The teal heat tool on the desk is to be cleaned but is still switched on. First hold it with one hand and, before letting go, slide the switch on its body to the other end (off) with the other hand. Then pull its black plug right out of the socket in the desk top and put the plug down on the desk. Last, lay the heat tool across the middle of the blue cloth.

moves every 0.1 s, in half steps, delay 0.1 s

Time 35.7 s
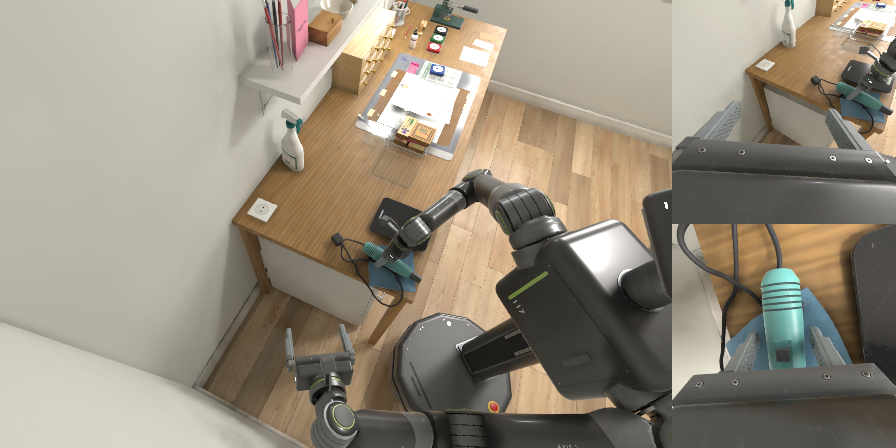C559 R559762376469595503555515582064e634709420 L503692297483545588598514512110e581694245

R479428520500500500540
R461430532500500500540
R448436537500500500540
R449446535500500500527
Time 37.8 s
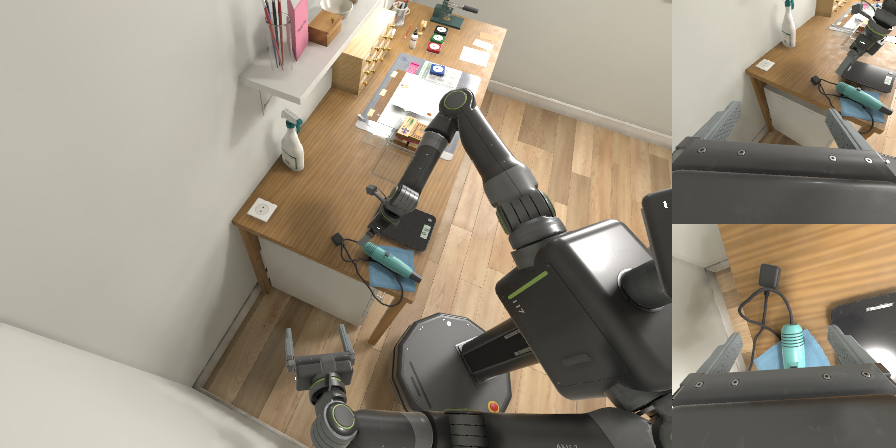C559 R545738387469595503555515582110e600652438 L503692297483545588598514512110e581695245

hold
hold
hold
hold
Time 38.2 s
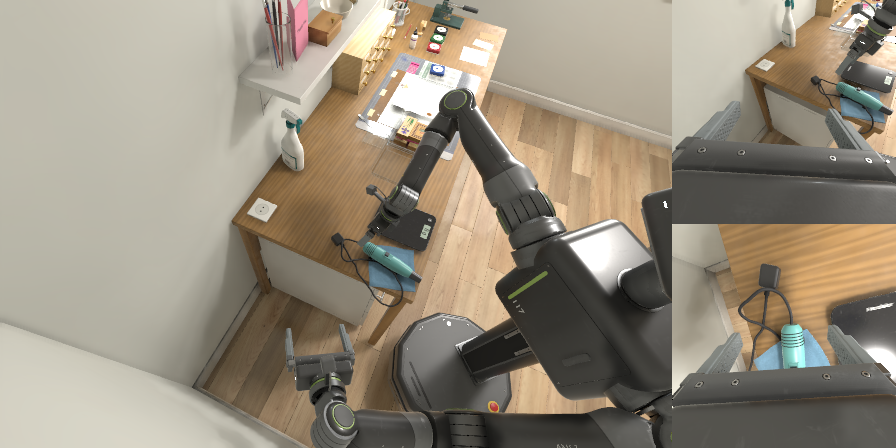C559 R545738387469595503555515582110e600652438 L503692297483545588598514512110e581695245

done
